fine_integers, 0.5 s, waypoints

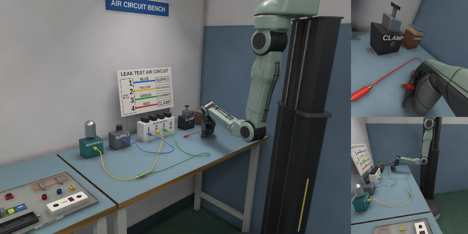R 215 -473 817, 12 -7 -99, -49 -87 0, 5, tips 22 39 129, 24 74 130, 8 53 89, -14 49 80. Base. Camera 616 1113 1413, -13 -95 -28, -99 12 3
21472,-47319,81712,29978,-7916,2084,520,2244,3911,12853,2374,7424,13038,832,5258,8945,-1378,4856,7998,0,0,0

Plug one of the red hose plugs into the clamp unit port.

21493,-47343,81695,29975,-7931,2089,0,2638,6585,11319,2997,4729,11419,832,5161,8528,-1378,4857,7582,-4,0,-1
